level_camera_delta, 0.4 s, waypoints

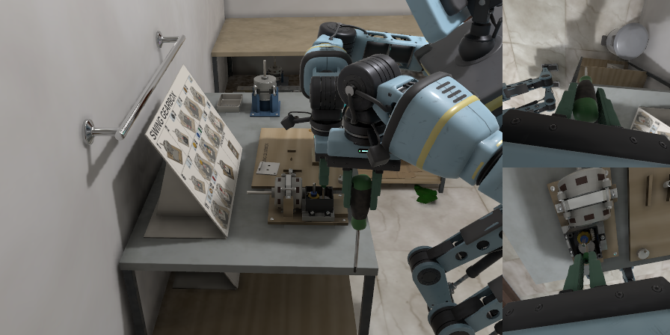R 145 619 991, 0 100 0, 7 0 100, 10. L 165 484 701, 1 100 0, -98 1 21, 31. Base. Camera 721, -2 51 86, 100 3 0

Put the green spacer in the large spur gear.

R501507501500500500497 L500500500500500500469 B500500500
